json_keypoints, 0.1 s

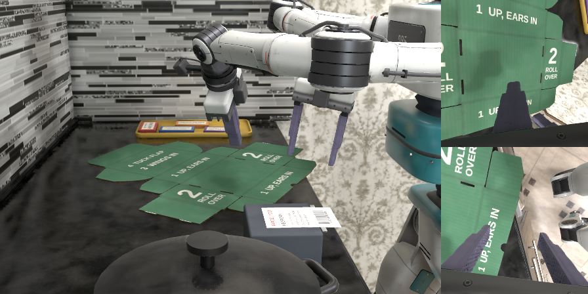R 307 -67 933, 14 -6 -99, -91 38 -15, 85. L 482 -50 974, -20 -49 -85, -26 -81 52, 0. Base. Camera 539 1078 1291, -2 -96 -28, -100 2 0
{"right": {"points": [290.3, -59.5, 1051.2, 354.8, -87.1, 940.7, 259.5, -47.3, 924.5]}, "left": {"points": [505.0, 8.9, 1076.6, 479.0, -57.7, 979.7, 484.2, -41.5, 969.2]}, "base": [0.0, 0.0, 0.000]}

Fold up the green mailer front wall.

{"right": {"points": [295.1, -61.6, 1029.1, 357.1, -95.5, 918.9, 267.0, -45.0, 902.3]}, "left": {"points": [510.6, -35.3, 1052.8, 479.1, -110.1, 963.9, 484.8, -95.3, 951.7]}}
